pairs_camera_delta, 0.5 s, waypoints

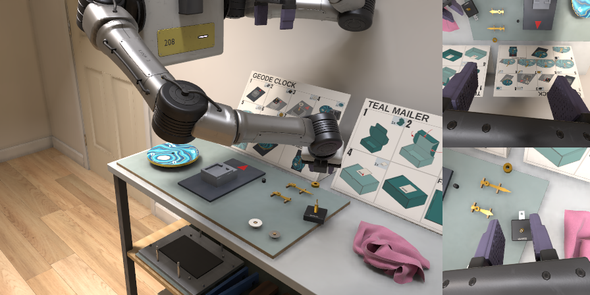R 261 44 1094, 19 44 88, 96 11 -26, 36. L 140 -336 1133, -3 93 38, -56 -33 76, 94. Base. Camera 670, 1 -91 -42

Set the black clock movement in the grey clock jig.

R: position x=+6 y=+74 z=+40 rotation rx=+6.1 ry=-0.7 rz=-1.3 | L: position x=+0 y=+0 z=+0 | base forward=+0 left=+0 turn_left=+0.0
